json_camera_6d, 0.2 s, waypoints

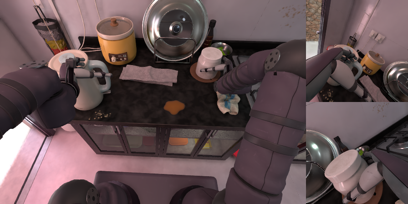R 309 -204 879, -59 -27 76, 74 -57 37, 114, tips 14 -23 138, 21 106 140, 4 107 141, -13 103 136, -28 101 120. L -205 -119 568, 47 -33 82, 84 44 -31, 114, tips 15 24 137, 21 -109 141, 4 -109 141, -13 -110 136, -28 -111 118. Camera 1466, 0 -59 -81
{"right": {"position": [0.309, -0.204, 0.879], "rotation": [-0.331, -0.779, -0.532, 0.738, -0.565, 0.369], "gripper": 0.114, "thumb": [0.014, -0.023, 0.138], "index": [0.021, 0.106, 0.140], "middle": [0.004, 0.107, 0.141], "ring": [-0.013, 0.103, 0.136], "little": [-0.028, 0.101, 0.120]}, "left": {"position": [-0.205, -0.119, 0.568], "rotation": [0.256, -0.839, -0.479, 0.845, 0.436, -0.311], "gripper": 0.114, "thumb": [0.015, 0.024, 0.137], "index": [0.021, -0.109, 0.141], "middle": [0.004, -0.109, 0.141], "ring": [-0.013, -0.110, 0.136], "little": [-0.028, -0.111, 0.118]}}

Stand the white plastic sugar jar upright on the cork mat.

{"right": {"position": [0.309, -0.204, 0.879], "rotation": [-0.331, -0.779, -0.532, 0.738, -0.565, 0.369], "gripper": 0.114, "thumb": [0.014, -0.025, 0.137], "index": [0.021, 0.110, 0.140], "middle": [0.004, 0.111, 0.139], "ring": [-0.013, 0.107, 0.137], "little": [-0.028, 0.103, 0.120]}, "left": {"position": [-0.205, -0.119, 0.568], "rotation": [0.256, -0.839, -0.480, 0.845, 0.435, -0.311], "gripper": 0.114, "thumb": [0.015, 0.024, 0.137], "index": [0.021, -0.109, 0.141], "middle": [0.004, -0.109, 0.141], "ring": [-0.013, -0.110, 0.136], "little": [-0.028, -0.111, 0.118]}}
